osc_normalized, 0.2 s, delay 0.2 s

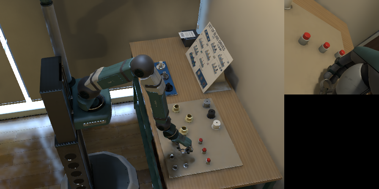R 494 -224 56, 0 0 -100, 87 -49 0, 19, tips 15 30 124, 24 63 125, 7 64 125. Base. Camera 120 -1072 1434, 13 68 -72, 98 -20 -1

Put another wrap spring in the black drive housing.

[0.035, 0.284, 0.072, -0.003, -0.004, 0.155, 0.92, -0.002, 0.013, -0.002, 0.000, 0.000, 0.000, 0.000, 0.000, 0.000, 0.000, 0.000, 0.000]
